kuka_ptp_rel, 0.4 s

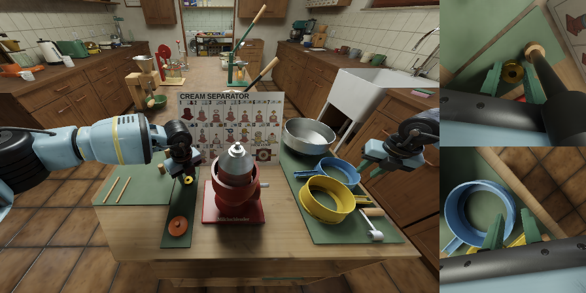R joints 129 73 -105 94 -96 78 52, 522 -503 891, 15 -10 -98, -50 -86 1, 28. L joints 118 27 -102 91 -90 78 103, 536 120 826, -1 0 -100, 63 -78 -1, 35. Torso joints 379. Base. Head 0 42. Camera 208 0 1288, 74 0 -67, 0 -100 0

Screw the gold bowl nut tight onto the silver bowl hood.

L: PTP_REL {A1 0.26, A2 0.09, A3 0.18, A4 0.16, A5 0.21, A6 0.31, A7 -0.05}
L: GRIP(25.0)
